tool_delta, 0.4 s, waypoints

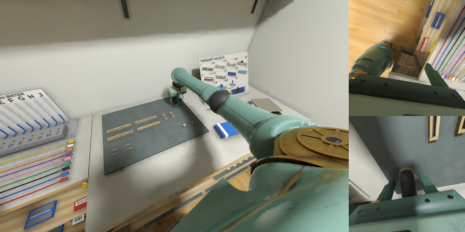R 9 479 647, -9 97 23, -91 2 -42, 62. L -476 361 -38, 0 100 1, -47 -1 88, 100. Base. Head -37 44. Camera 521, 0 70 72, 100 0 0

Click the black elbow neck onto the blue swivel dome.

R501501501500499500500 L500500500
